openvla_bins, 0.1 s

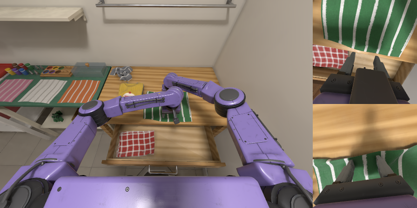R 87 -77 846, 0 31 95, 100 0 0, 65. L 76 68 659, 0 48 88, 100 0 0, 57. Base. Head 0 54. Camera 1462, 0 -58 -81

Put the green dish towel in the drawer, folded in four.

128 128 128 128 128 128 176 128 128 128 128 128 128 154 128 128 128 128 128
